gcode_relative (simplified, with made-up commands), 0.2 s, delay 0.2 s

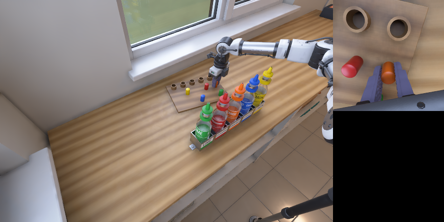R 776 -133 32, 1 0 -100, 25 -97 0, 21. Base. Camera 248 426 661, 59 -28 -76, -47 -88 -4

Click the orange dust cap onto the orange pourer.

G91 G1 X-0.7 Y0.5 Z25.5 A0.0 B0.0 C0.0 S0.3
